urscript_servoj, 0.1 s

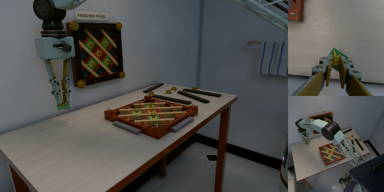R joints -30 53 64 0 62 32, 885 499 120, 2 1 -100, 3 100 1, 16. Torso joints 23. Base. Camera 92 876 359, 64 -71 -29, -75 -66 -3
servoj([-0.5275, 0.9170, 1.1229, 0.0019, 1.0820, 0.5568])
rq_move(231)
set_torso([0.023])
set_base([0.000, 0.000, 0.0000])

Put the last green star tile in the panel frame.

servoj([-0.5102, 0.8395, 1.2885, 0.0002, 1.0099, 0.5756])
rq_move(255)
set_base([0.000, 0.000, 0.0002])
